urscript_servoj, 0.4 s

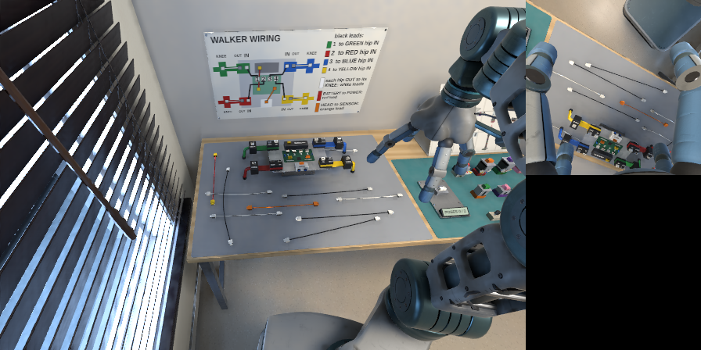R joints 33 -34 -12 96 0 95 -89, 462 -84 372, 0 0 -100, 0 100 0, 160, tips 0 -93 158, 93 0 158, 0 93 158, -93 0 158. Torso joints 537. Base. Camera 17 178 765, 65 13 -75, 19 -98 0
servoj([0.5775, -0.6015, -0.2073, 1.6838, -0.0010, 1.6651, -1.5459])
rq_move(0)
set_thumb([0.000, -0.093, 0.158])
set_index([0.093, 0.000, 0.158])
set_middle([0.000, 0.093, 0.158])
set_ring([-0.093, 0.000, 0.158])
set_torso([0.537])
set_base([0.000, 0.000, 0.0000])

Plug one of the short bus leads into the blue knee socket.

servoj([0.5756, -0.5989, -0.1949, 1.6774, -0.0002, 1.6621, -1.5473])
set_base([0.014, 0.000, 0.0062])
